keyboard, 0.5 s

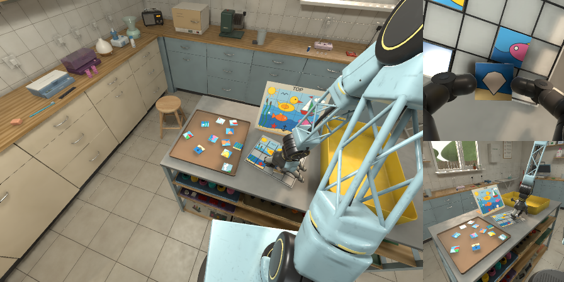R 354 793 458, 12 97 21, 93 -3 -37, 41, tips 0 -33 158, 30 117 164, 0 32 160, -30 116 164. Base. Camera 844, 0 78 63, 100 0 0

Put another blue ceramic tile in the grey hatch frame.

> d8 f18 s11 e13 x15
